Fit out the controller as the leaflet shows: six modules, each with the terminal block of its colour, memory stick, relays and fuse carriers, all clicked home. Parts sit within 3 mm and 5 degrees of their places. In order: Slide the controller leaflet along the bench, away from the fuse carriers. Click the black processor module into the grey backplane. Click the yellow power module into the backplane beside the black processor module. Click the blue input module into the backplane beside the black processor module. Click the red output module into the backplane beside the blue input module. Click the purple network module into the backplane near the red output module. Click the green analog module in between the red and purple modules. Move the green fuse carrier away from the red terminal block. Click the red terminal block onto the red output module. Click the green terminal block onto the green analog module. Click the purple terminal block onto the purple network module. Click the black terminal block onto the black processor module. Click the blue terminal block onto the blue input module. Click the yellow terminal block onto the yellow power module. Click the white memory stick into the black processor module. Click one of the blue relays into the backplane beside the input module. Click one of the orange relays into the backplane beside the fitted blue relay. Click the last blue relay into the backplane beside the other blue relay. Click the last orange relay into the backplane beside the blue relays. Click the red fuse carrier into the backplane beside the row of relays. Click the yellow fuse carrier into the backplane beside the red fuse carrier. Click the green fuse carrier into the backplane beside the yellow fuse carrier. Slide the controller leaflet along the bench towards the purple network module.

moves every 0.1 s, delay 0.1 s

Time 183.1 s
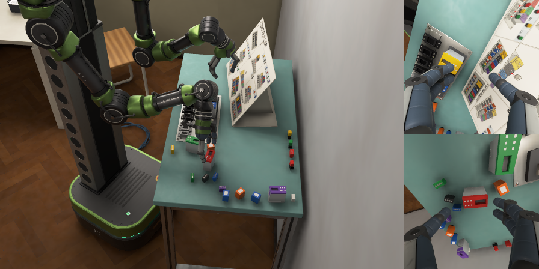C546 R511800516513599495531501595078t500452646i512547647m488547647e426770540 L528788614500600500593500536063t500541645i512460646m488460646e445779636

R502502503
hold
hold
hold
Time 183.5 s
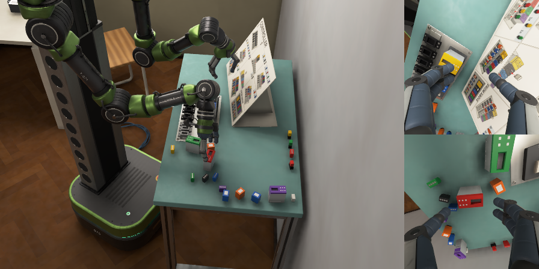C546 R512801517514599495531500595078t500452646i512547647m488547647e427770541 L528787614500600500593500536063t500541645i512460646m488460646e446779636

hold
hold
R498499499
R498499498
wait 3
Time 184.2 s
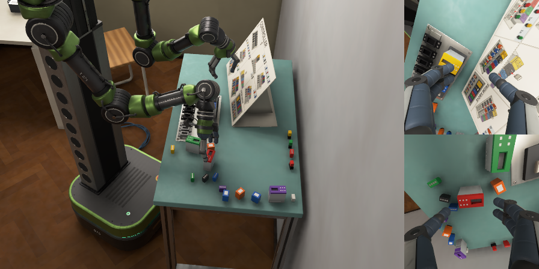C546 R512801517514599495531500595078t500452646i512547647m488547647e427770541 L528787614500600500593500536063t500541645i512460646m488460646e446779636

R498506499t500504500i500496500m500496500
R498514498t500505500i500495500m500495500
R498522498t500505500i500495500m500495500
R498525499t500505500i500495500m500495500
R498522499t500505500i500495500m500495500
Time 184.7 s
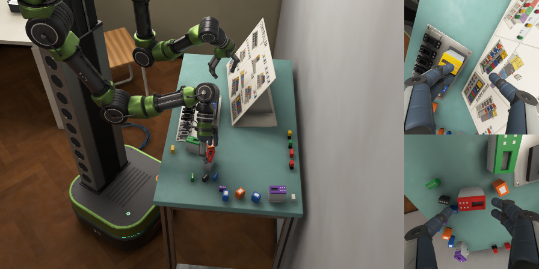C546 R512804516514599495531500595071t500456646i512544646m488544646e426770541 L528787614500600500593500536063t500541645i512460646m488460646e446779636

R498516500t500505500i500495500m500495500
R499509500t500505500i500495500m500495500
Rt500505500i500495500m500495500
Rt500505500i500495500m500495500
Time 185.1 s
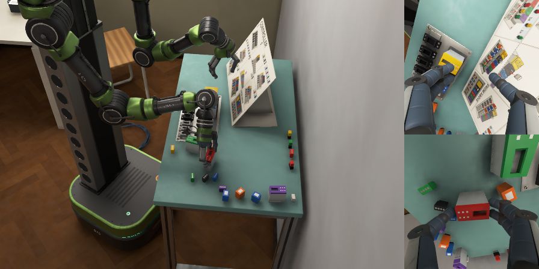C546 R512811516514599495531500595059t500462646i512538647m488538647e424771541 L528787614500600500593500536063t500541645i512460646m488460646e446779636

Rt500505500i500495500m500495500
Rt500506499
Rt500519495i500486497m500486497
Rt500531489i500476494m500476494
Rt500534487i500473492m500473492
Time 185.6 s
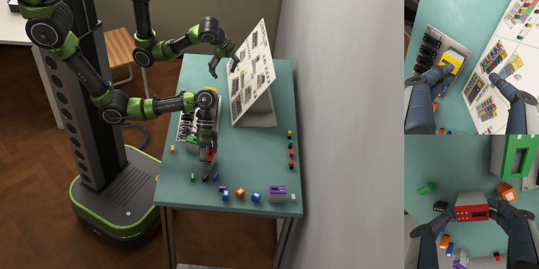C546 R512812516514599495531500595051t500466645i512535647m488535647e424771541 L528788614500600500593500536063t500541645i512460646m488460646e446779636

Rt500534487i500471492m500471492
hold
R499495500
R499487500
R499474507500494500500
